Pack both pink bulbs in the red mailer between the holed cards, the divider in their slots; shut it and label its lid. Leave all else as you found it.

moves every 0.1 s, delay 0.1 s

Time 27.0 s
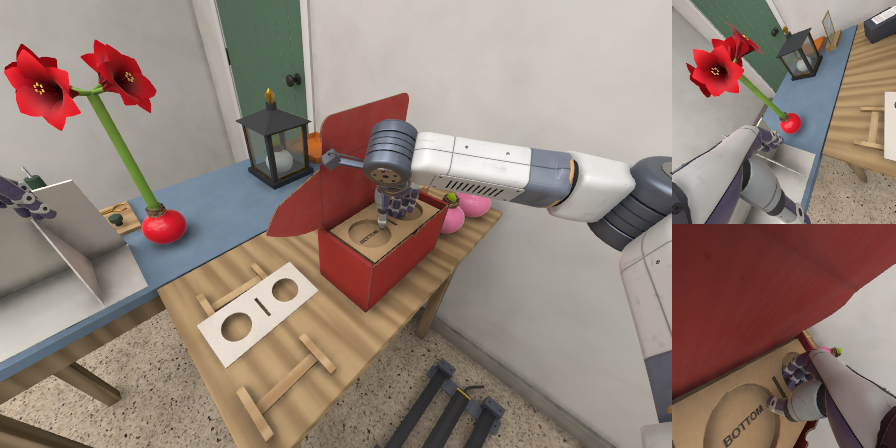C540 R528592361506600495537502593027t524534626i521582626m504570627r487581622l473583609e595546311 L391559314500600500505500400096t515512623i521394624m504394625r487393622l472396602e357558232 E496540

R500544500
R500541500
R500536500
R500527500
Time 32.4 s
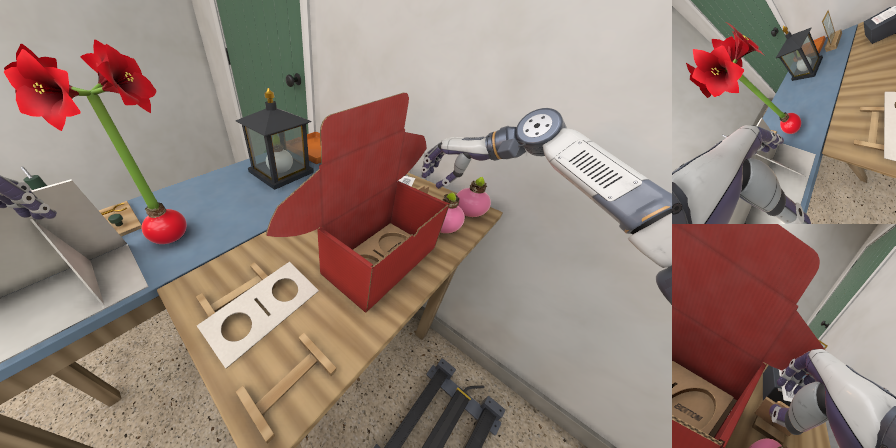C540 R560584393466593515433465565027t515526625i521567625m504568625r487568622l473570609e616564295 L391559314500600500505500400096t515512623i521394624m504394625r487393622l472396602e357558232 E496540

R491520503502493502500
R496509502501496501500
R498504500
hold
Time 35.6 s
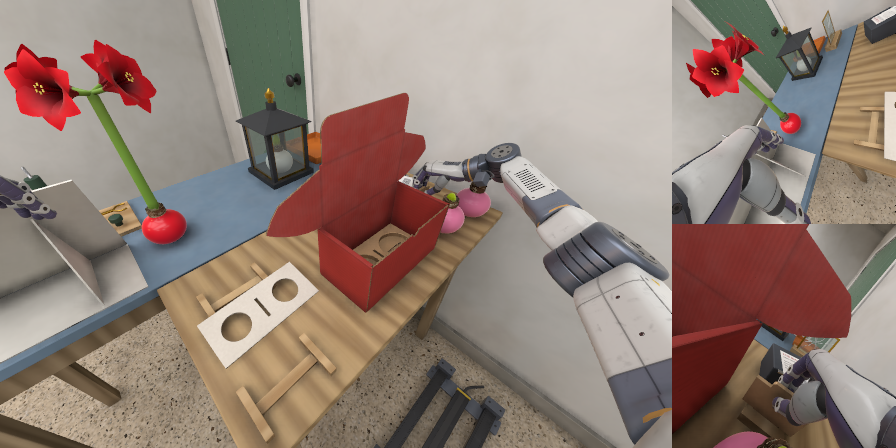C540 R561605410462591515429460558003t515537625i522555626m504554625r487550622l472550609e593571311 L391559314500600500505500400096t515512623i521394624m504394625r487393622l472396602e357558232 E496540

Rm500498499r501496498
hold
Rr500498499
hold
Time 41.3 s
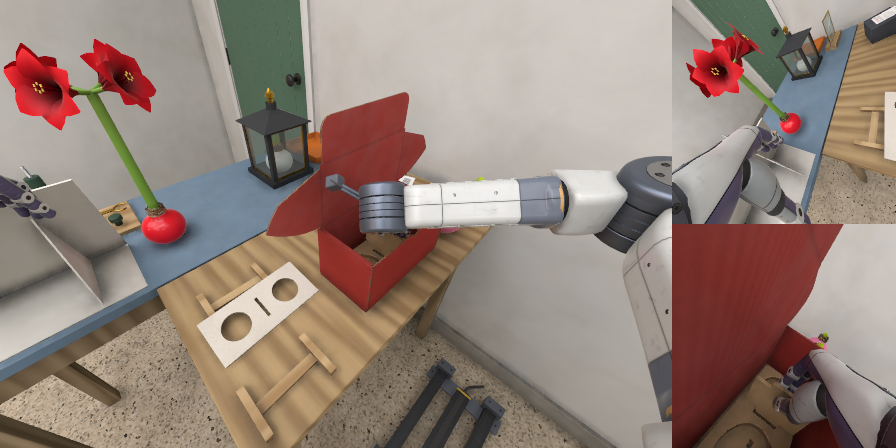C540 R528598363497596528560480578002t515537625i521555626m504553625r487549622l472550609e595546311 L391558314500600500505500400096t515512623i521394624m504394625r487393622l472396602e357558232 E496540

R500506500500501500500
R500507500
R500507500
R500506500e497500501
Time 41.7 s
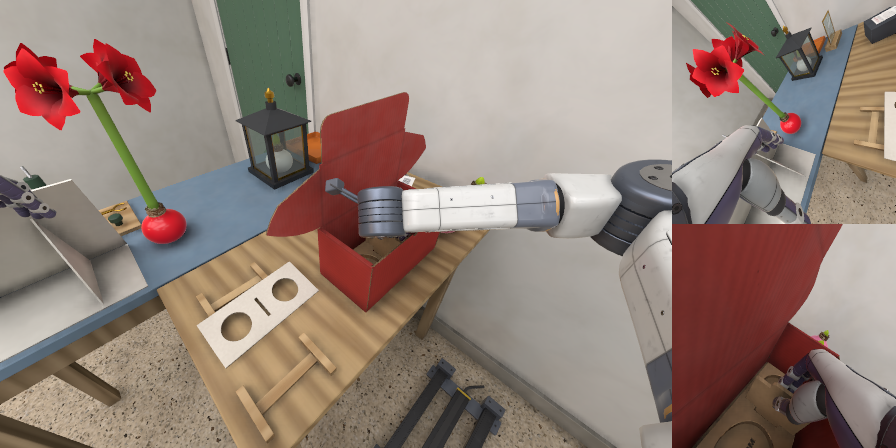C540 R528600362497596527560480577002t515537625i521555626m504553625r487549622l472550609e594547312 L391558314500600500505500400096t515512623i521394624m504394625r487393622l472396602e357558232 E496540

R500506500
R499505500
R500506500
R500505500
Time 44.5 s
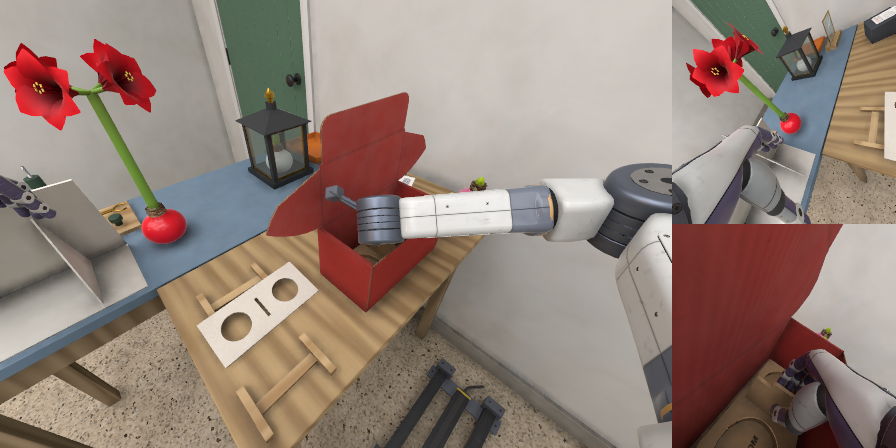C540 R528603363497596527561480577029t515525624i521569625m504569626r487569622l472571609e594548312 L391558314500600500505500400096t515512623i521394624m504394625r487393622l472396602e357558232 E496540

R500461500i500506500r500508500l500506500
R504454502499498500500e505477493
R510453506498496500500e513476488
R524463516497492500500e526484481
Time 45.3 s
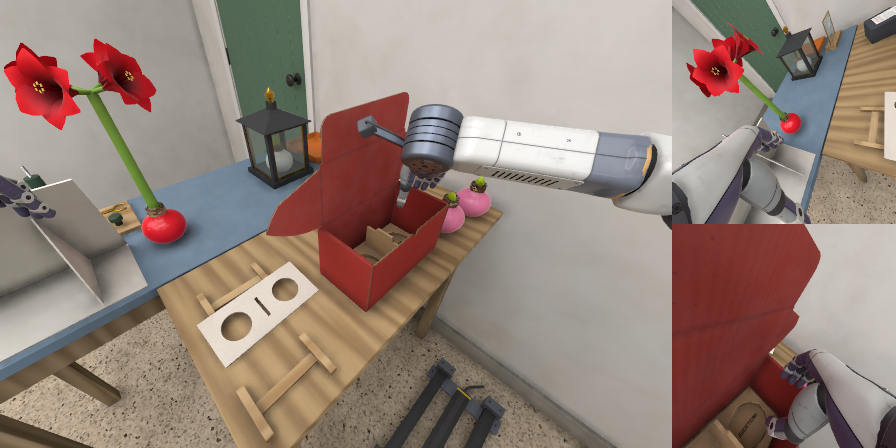C540 R541577371494598521548485586056t515511624i521582626m504582626r487583622l472585610e607537302 L391558314500600500505500400096t515512623i521394624m504394625r487393622l472396602e357558232 E496540

R546500530494487497500e518506485
R545507530493486497500
R544514530493486496500
R540519528494487496500
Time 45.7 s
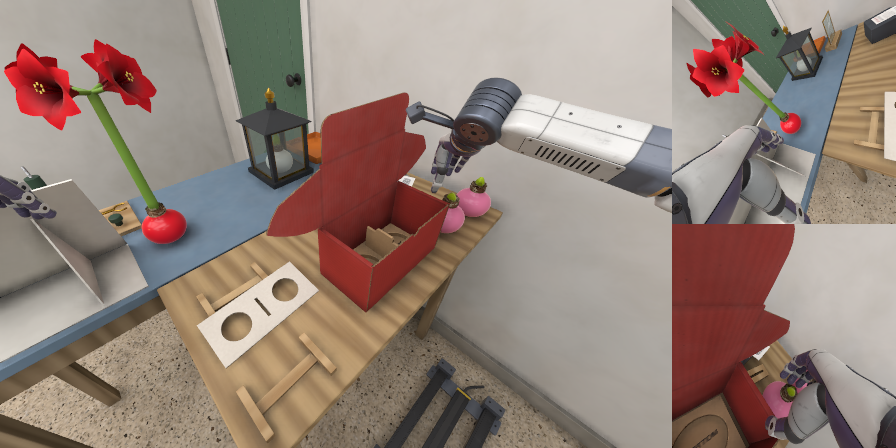C540 R561576383495599510530492595056t515511624i521582626m504582626r487583622l472585610e615540296 L391559314500600500505500400096t515512623i521394624m504394625r487393622l472396602e357558232 E496540

R535521525495489496500
R525517518496492497500
R516512512497494497500
R508505506
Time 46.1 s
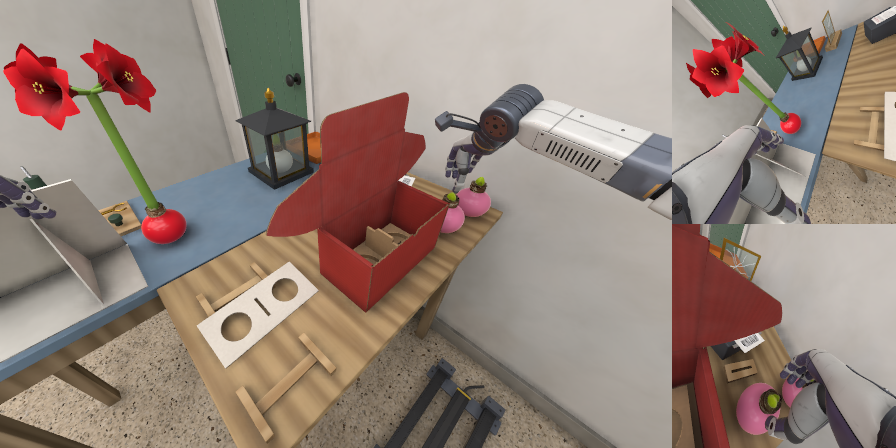C540 R575584393498600501515499599056t515511624i521582626m504582626r487583622l472585610e615544296 L391558314500600500505500400096t515512623i521394624m504394625r487393622l472396602e357558232 E496540

hold
hold
hold
hold
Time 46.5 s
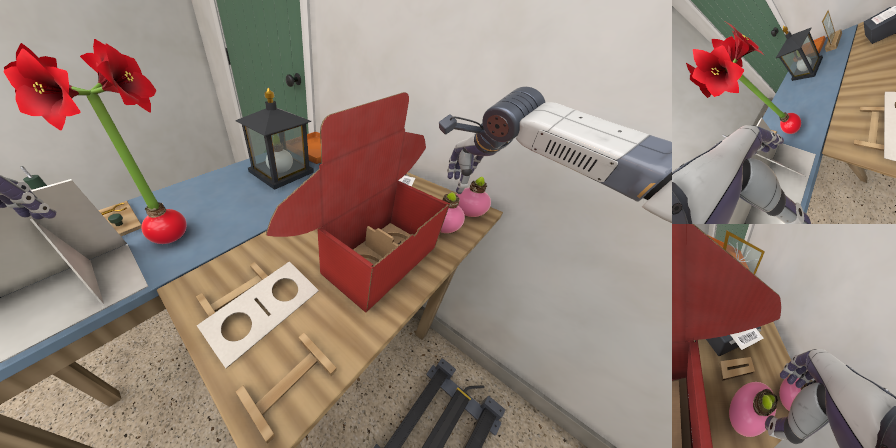C540 R577585394500600500512500599056t515511624i521582626m504582626r487583622l472585610e614545297 L391558314500600500505500400096t515512623i521394624m504394625r487393622l472396602e357558232 E496540

R500506500
R500511501
R500518501e501503499
R501521501
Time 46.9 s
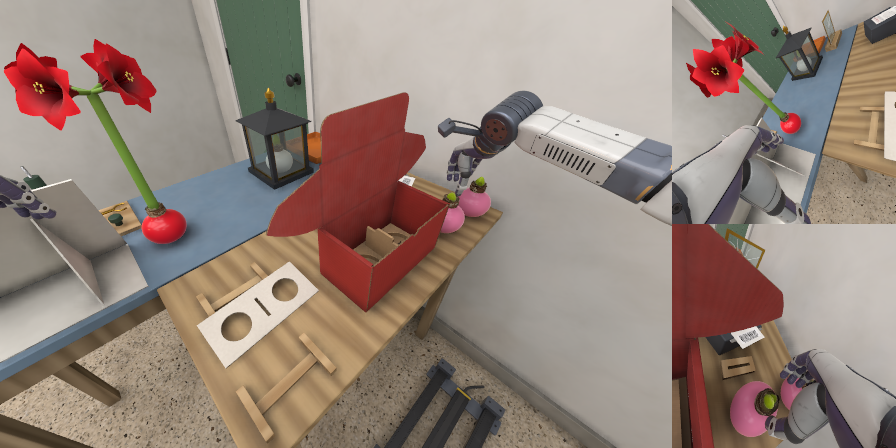C540 R577588394500600500512500599056t515511624i521582626m504582626r487583622l472585610e614546297 L391558314500600500505500400096t515512623i521394624m504394625r487393622l472396602e357558232 E496540

R500522500
R500522500
R500519500
R500514500
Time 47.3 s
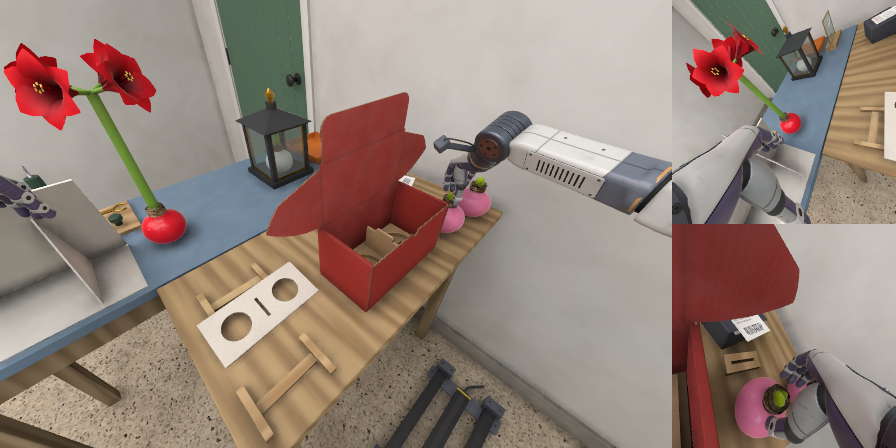C540 R577596395500600500512500599056t515511624i521582626m504582626r487583622l472585610e614548297 L391558314500600500505500400096t515512623i521394624m504394625r487393622l472396602e357558232 E496540

R500508500
hold
hold
hold
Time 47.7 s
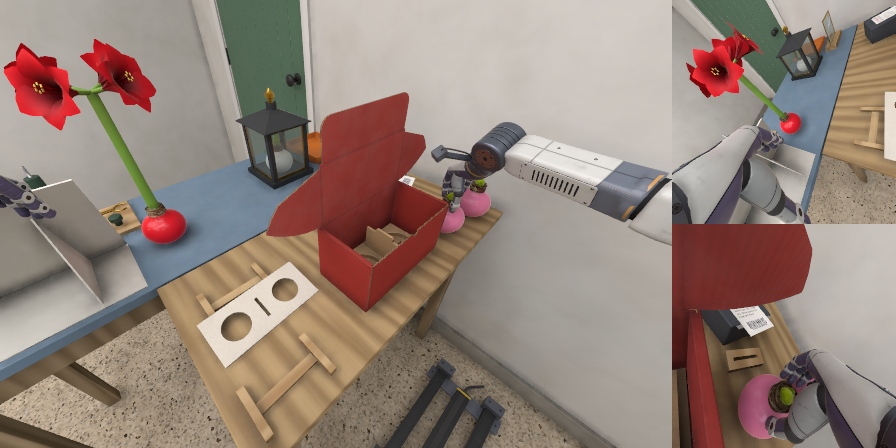C540 R577600395500600500512500599056t515511624i521582626m504582626r487583622l472585610e615550297 L391558314500600500505500400096t515512623i521394624m504394625r487393622l472396602e357558232 E496540

Rt500506500i500495500m500495500r500495500l500496500
hold
Rt500506500i500495500m500495500r500495500
Rt500504500i500495500m500494500r500495500l500497500
Rt500504500i500495500m500495500r500495500l500496500
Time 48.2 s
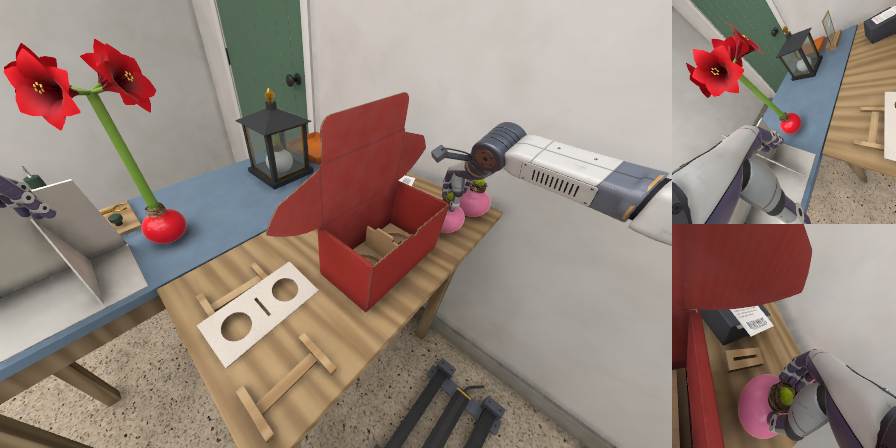C540 R577600395500600500512500599045t515517624i521577626m504576626r487578622l472580610e615550297 L391558314500600500505500400096t515512623i521394624m504394625r487393622l472396602e357558232 E496540

Ri500494500m500494500r500494500
Rt500503500i500494500m500494500r500494500l500496500
Rt500503500i500494500m500494500r500494500l500496500
Rt500504500i500494500m500499500r500494500l500496500
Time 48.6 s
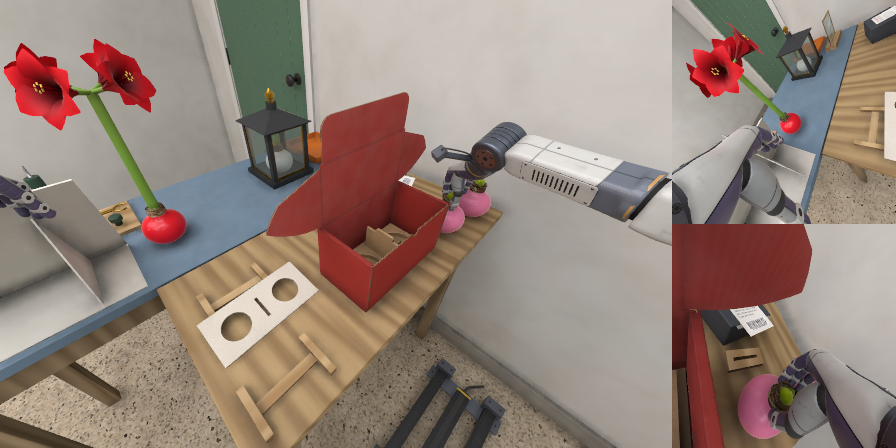C540 R577600395500600500512500599034t515521624i521570626m504570626r487570622l472576610e615550297 L391558314500600500505500400096t515512623i521394624m504394625r487393622l472396602e357558232 E496540

Rt500499500i500499500m500498499r500493500l500495500
Rt500508499i500495499m501496499l500491500
Rt501516496i500491497m501493498
Rt502523494i500488496m501492497
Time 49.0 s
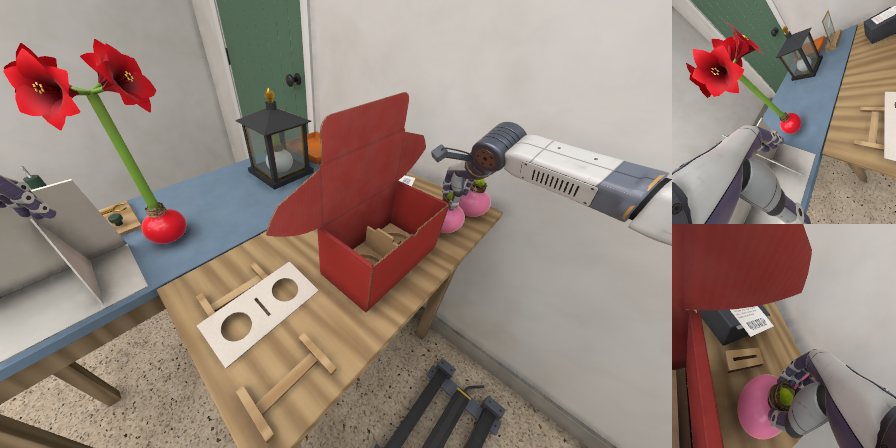C540 R577600395500600500512500599032t515522624i521568626m504569626r488563622l472568610e615550297 L391558314500600500505500400096t515512623i521394624m504394625r487393622l472396602e357558232 E496540

Ri499488496m500492497
Rt502522494i499487496m500491497r500499500l501498500
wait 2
R500493500
R500486500
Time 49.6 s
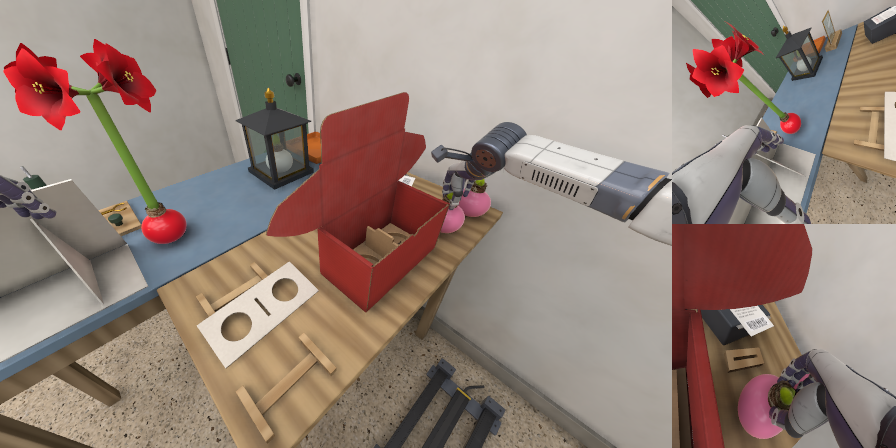C540 R577600395500600500512500599030t515524624i521568625m504569626r488562622l473563610e615550297 L391558314500600500505500400096t515512623i521394624m504394625r487393622l472396602e357558232 E496540

R500474501
R499464500501499500500
R496454499501494500500e499482498
R493450498501488499500
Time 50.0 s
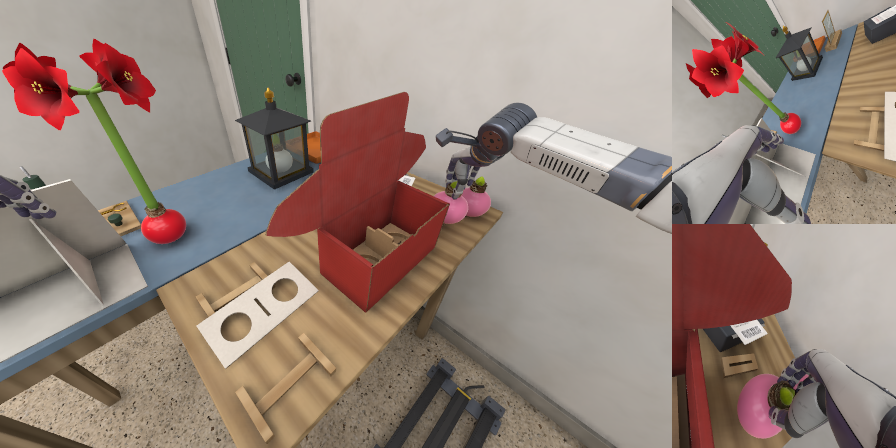C540 R577590394500600500511500599030t516523624i521568625m504568626r488562622l473563610e614547297 L391558314500600500505500400096t515512623i521394624m504394625r487393622l472396602e357558232 E496540

R489447496501485499500
R484450493500484499500
R478453487500484499500
R473458482500483499500
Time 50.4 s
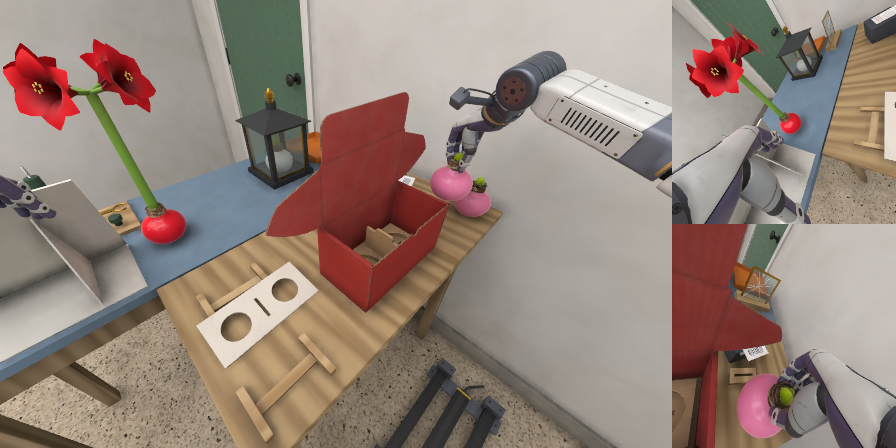C540 R572570393501600501489499599030t516523624i521568625m504568626r488562622l473563610e613540297 L391558314500600500505500400096t515512623i521394624m504394625r487393622l472396602e357558232 E496540

R468466477500483499500e498486497
R463475473500484500500e499489497
R460487470499485500500e500494498
R459495470499485501500e500499500
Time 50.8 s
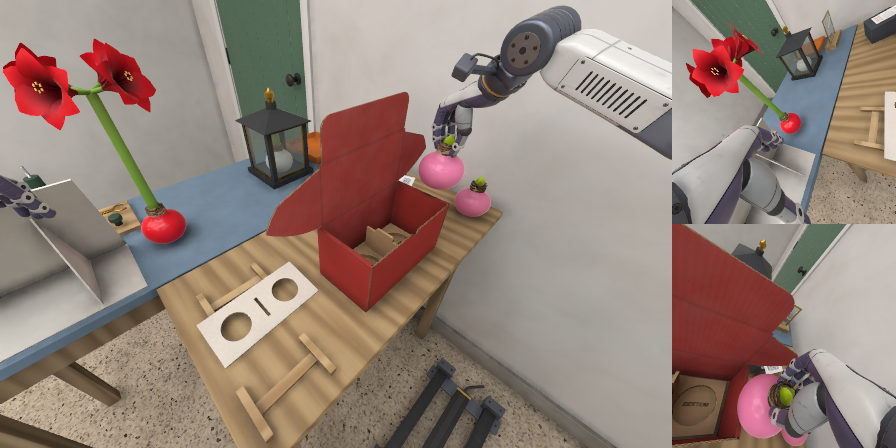C540 R558557383502600502467499594030t516523624i521568625m504568626r488562622l473563610e612535296 L391558314500600500505500400096t515512623i521394624m504394625r487393622l472396602e357558232 E496540

R460503474499485501500e498501502
R464506479499487501500e496502504
R472506486499490501500e495502505
R480503492499494501500
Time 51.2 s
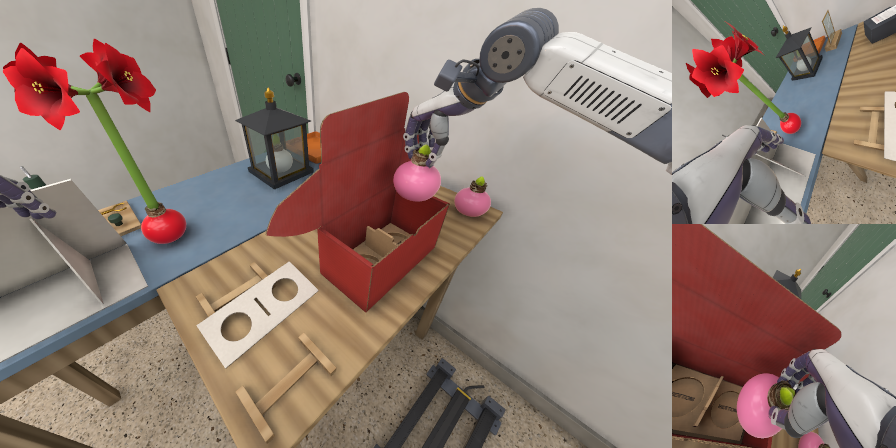C540 R542559373501600501448500586030t516523624i521568625m504568626r488562622l473563610e611535297 L391558314500600500505500400096t515512623i521394624m504394625r487393622l472396602e357558232 E496540

R491500496499497501500
R497499499
hold
hold
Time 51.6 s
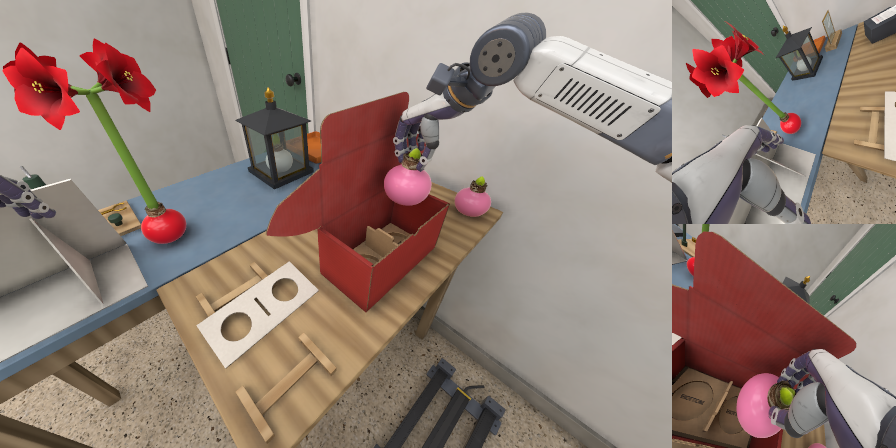C540 R539560372500600500445500584030t516523624i521568625m504568626r488562622l473563610e610535298 L391558314500600500505500400096t515512623i521394624m504394625r487393622l472396602e357558232 E496540

R500498499
hold
hold
hold
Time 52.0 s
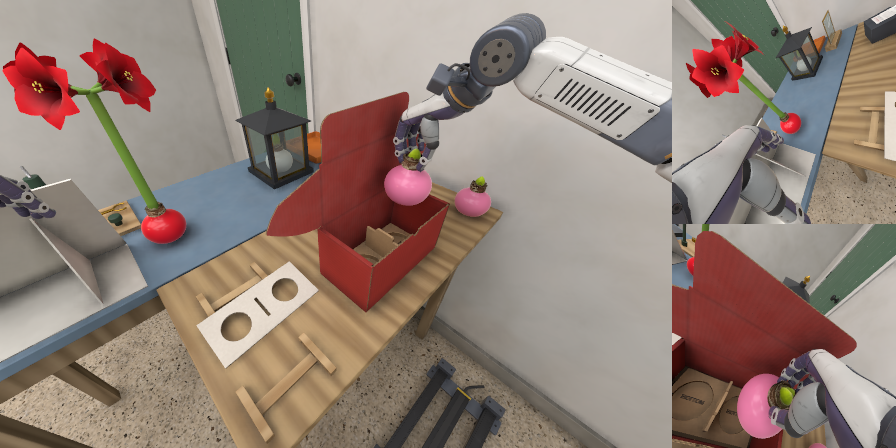C540 R539560372500600500445500584030t516523624i521568625m504568626r488562622l473563610e610536298 L391558314500600500505500400096t515512623i521394624m504394625r487393622l472396602e357558232 E496540

hold
R501506499501501500500
R501515499501501501500
R502528499
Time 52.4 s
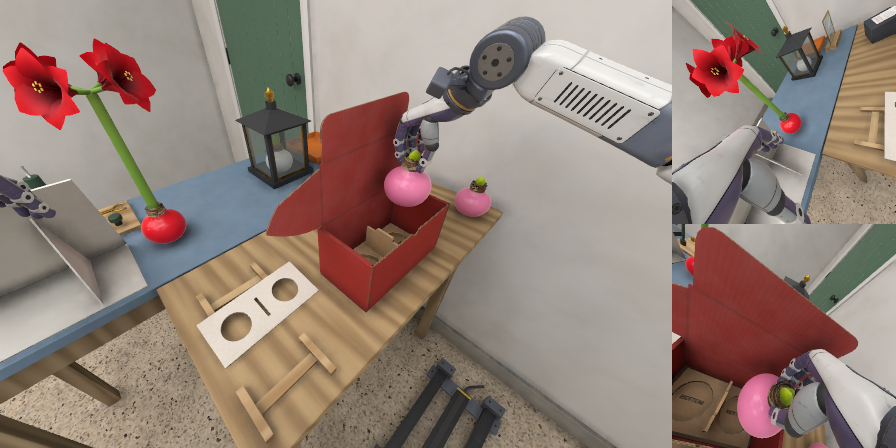C540 R539562372500600501446499584030t516523624i521568625m504568626r488562622l473563610e611536298 L391558314500600500505500400096t515512623i521394624m504394625r487393622l472396602e357558232 E496540

R501538500
R500545500e506515498
R499546500
R500542499
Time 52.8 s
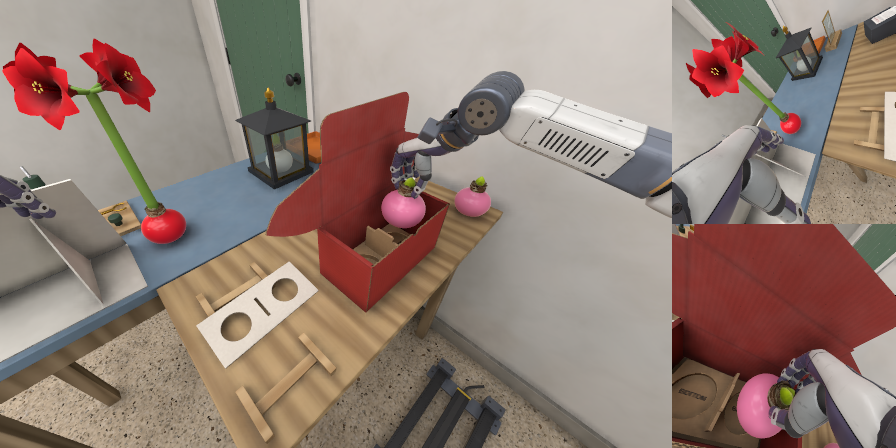C541 R539578372499600501446499584030t516523624i521568625m504568626r488562622l473563610e613542297 L391558314500600500505500400096t515512623i521394624m504394625r487393622l472396602e357558232 E496540

R500539499
R500530499
R500522500
R500514500
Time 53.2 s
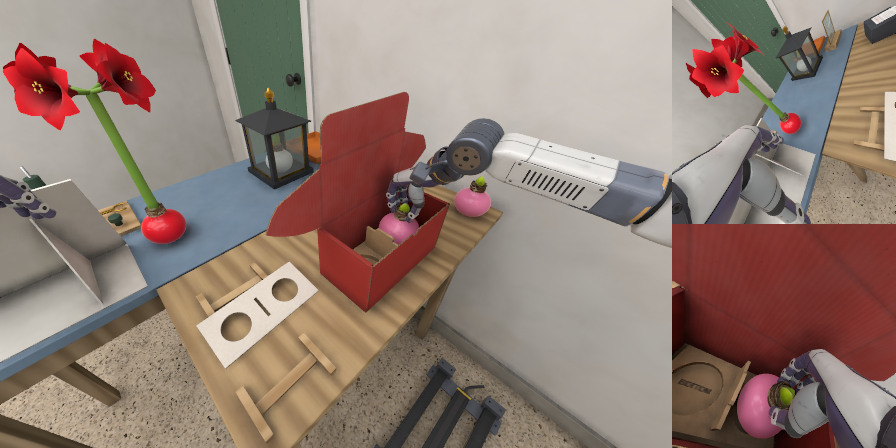C540 R539594372499600501446499584030t516523624i521568625m504568626r488562622l473563610e615549296 L391558314500600500505500400096t515512623i521394624m504394625r487393622l472396602e357558232 E496540

R500511499
R500506499
Rt500522494
hold
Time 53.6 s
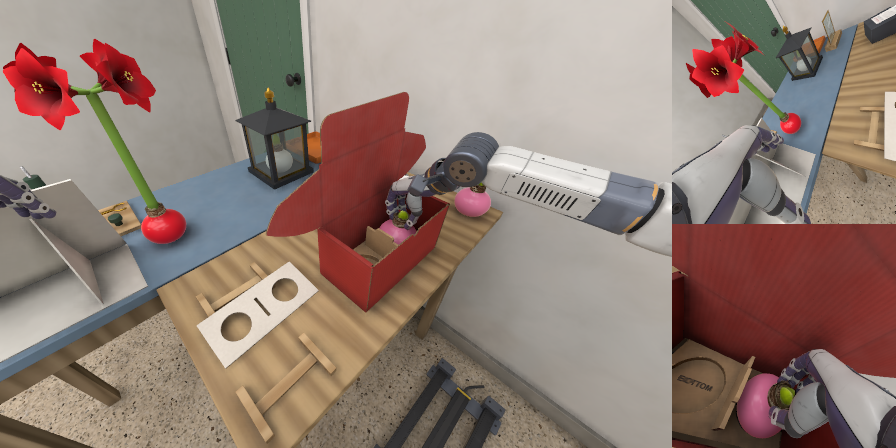C540 R539598372499600501446499584030t516523624i521568625m504568626r488562622l473563610e615551296 L391558314500600500505500400096t515512623i521394624m504394625r487393622l472396602e357558232 E496540

hold
R500500500t500511498i500493499m500495499
Rt501500500i500500501m500499500
Rt500498500i500502500m500502500r500502500l500502500
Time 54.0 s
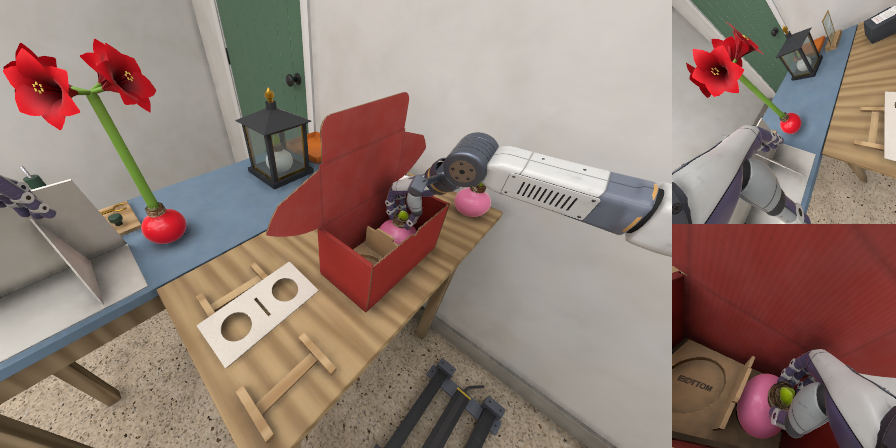C540 R539598372499600501446499584031t516523624i521568626m504569626r488562622l473563610e615551296 L391558314500600500505500400096t515512623i521394624m504394625r487393622l472396602e357558232 E496540

Rt500496500i500504500m500504500r500505500l500505500
Rt499491500i500510499m500510499r500513500l500514500
Rt499492500i500511499m500510499l500513500
Rt500495500i500507499m500506499r500511500l500513500
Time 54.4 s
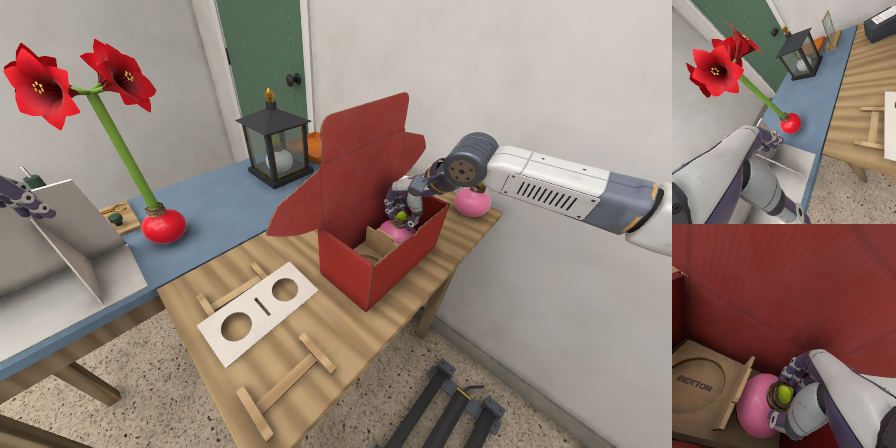C540 R539598372499600501446499584044t515517624i521576626m504576626r487570622l473572610e615551296 L391558314500600500505500400096t515512623i521394624m504394625r487393622l472396602e357558232 E496540

Rt500499500i500501500r500508500l500507499
hold
hold
hold
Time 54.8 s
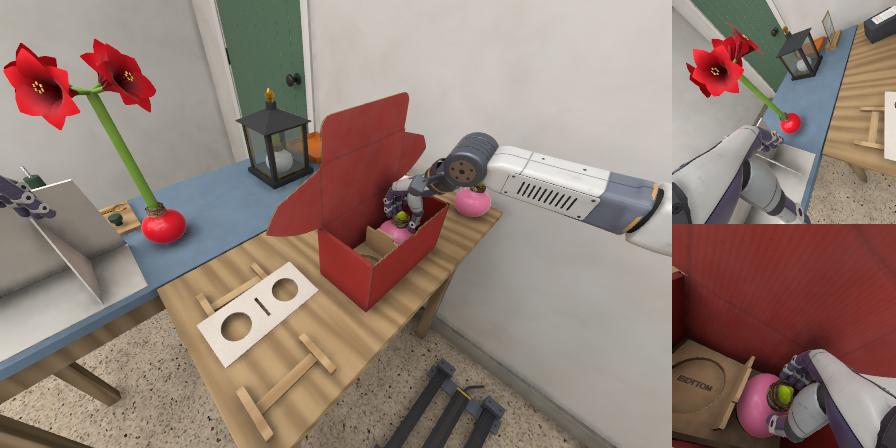C540 R539598372499600501446499584050t515514624i521579625m504579625r487580622l473582609e615551296 L391558314500600500505500400096t515512623i521394624m504394625r487393622l472396602e357558232 E496540

hold
R500499500
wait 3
R500493500t500497500i500503500m500503500r500503500l500503500
R500485500e499489500
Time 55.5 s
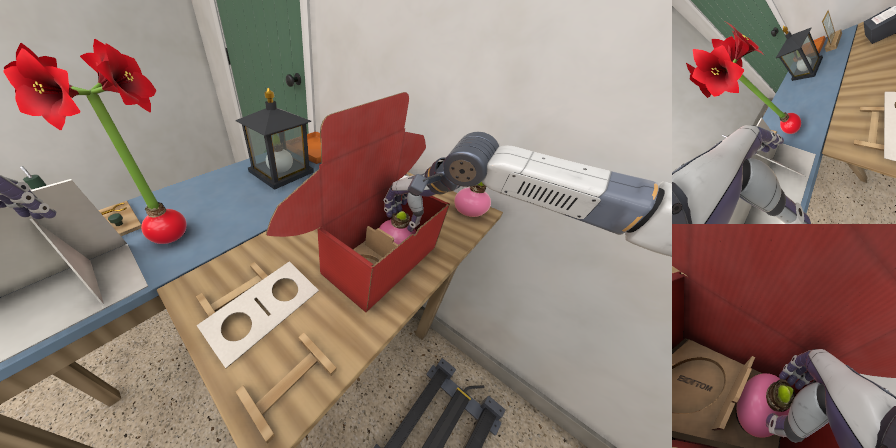C540 R539598372499600501446499584050t515514624i521579625m504579625r487580622l473582609e615551296 L391558314500600500505500400096t515512623i521394624m504394625r487393622l472396602e357558232 E496540

R499472500e499486500
R501462501e498485500
R512461506501498498500
R524467512502495496500
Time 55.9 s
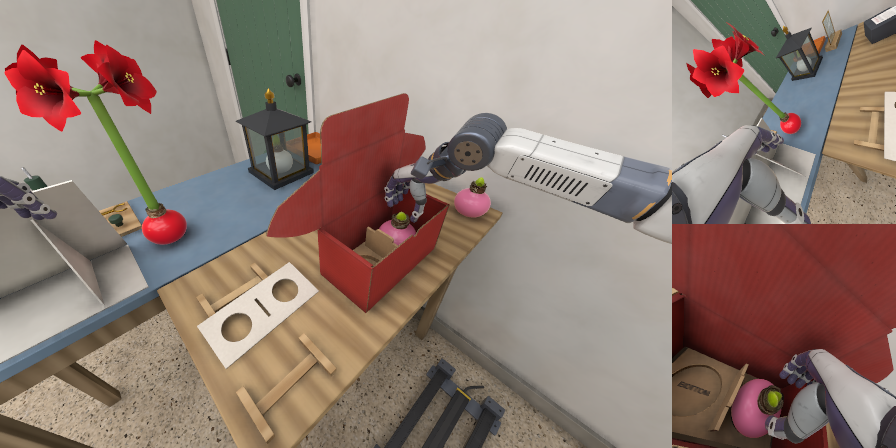C540 R539588372499600501446499584056t515511624i521582625m504582625r487583622l473585609e615547296 L391559314500600500505500400096t515512623i521394624m504394625r487393622l472396602e357558232 E496540

R536477519502494495500
R543488524503493496500
R546495527503493496500
R546498528504493495500e501501499
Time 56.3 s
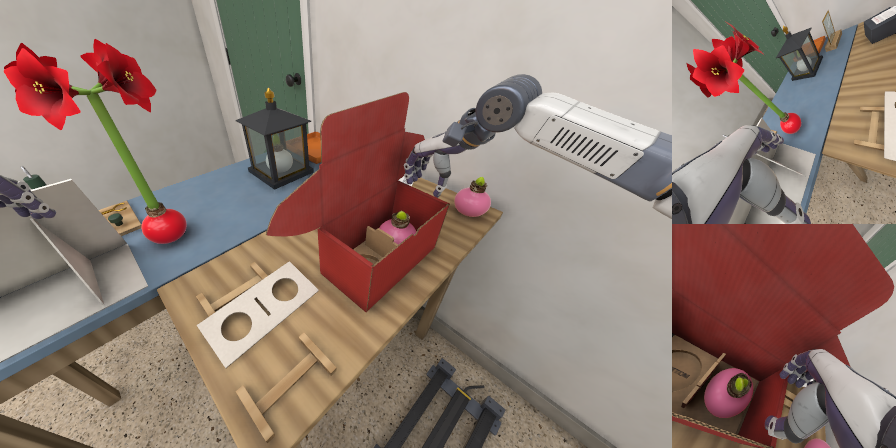C540 R553577379505600504439499579056t515511624i521582625m504582625r487583622l473585609e616545295 L391558314500600500505500400096t515512623i521394624m504394625r487393622l472396602e357558232 E496540

R545500529504493494500e497500503
R544502530505493494500e495501505
R543505531505493494500
R543508531506493494500
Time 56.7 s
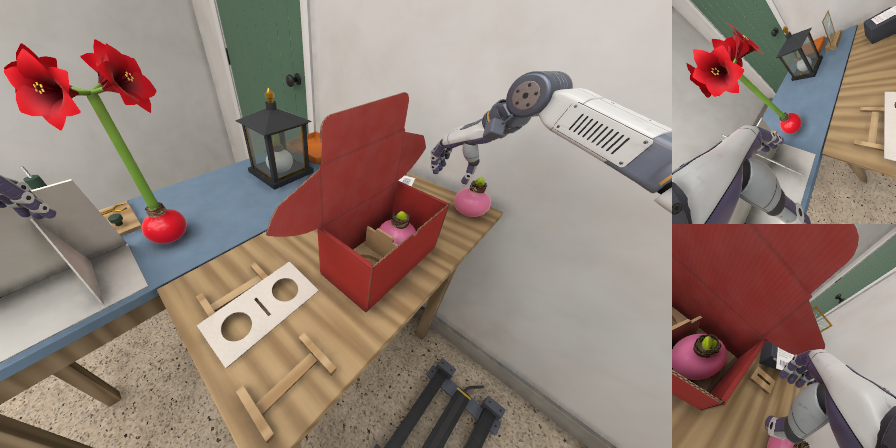C540 R572577391511599510431500573056t515511624i521582625m504582625r487583622l473585609e615545296 L391558314500600500505500400096t515512623i521394624m504394625r487393622l472396602e357558232 E496540

R542511531507493494500
R542513530508493493500
R541514526508493493500
R538512521507494494500
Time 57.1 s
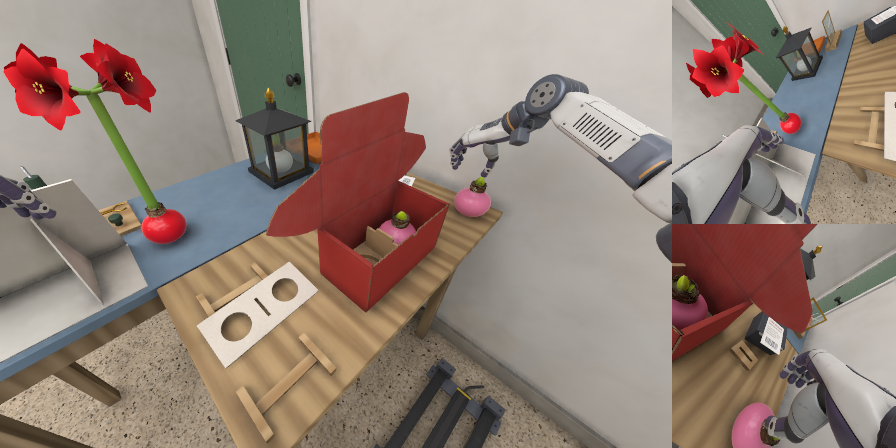C540 R590581404518596521424500565056t515511624i521582625m504582625r487583622l473585609e610549301 L391558314500600500505500400096t515512623i521394624m504394625r487393622l472396602e357558232 E496540

R530508515506496496500
R519506510504497497500
R509502505
R503500502
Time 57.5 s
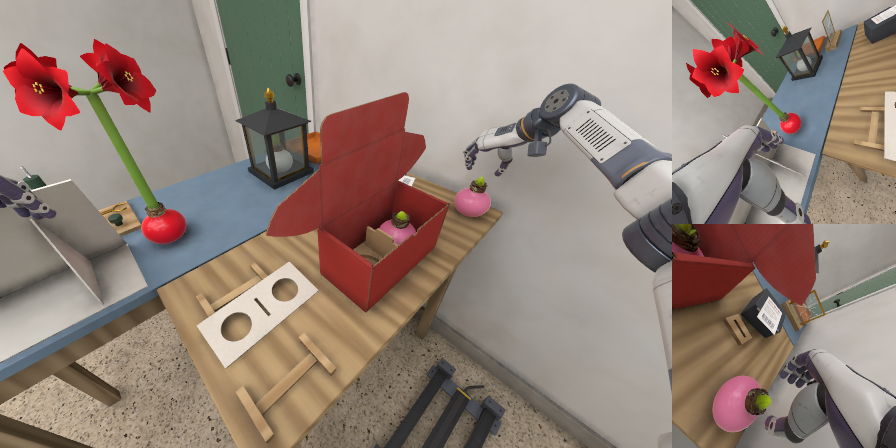C540 R603585411522593529420500560056t515511624i521582625m504582625r487583622l473585609e605551305 L391558314500600500505500400096t515512623i521394624m504394625r487393622l472396602e357558232 E496540

hold
hold
hold
R501505500
R501511501
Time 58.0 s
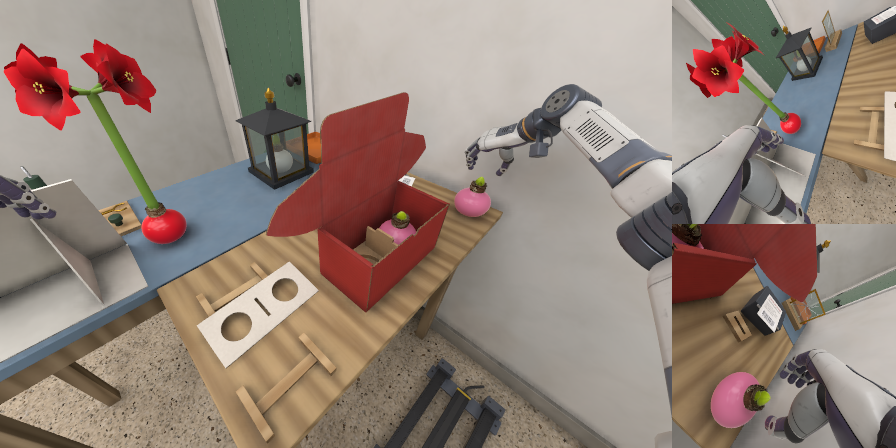C540 R604585411522593530420500560056t515511624i521582625m504582625r487583622l473585609e604551306 L391558314500600500505500400096t515512623i521394624m504394625r487393622l472396602e357558232 E496540

R501518501
R501522502
R501524501
R500523500e503508498
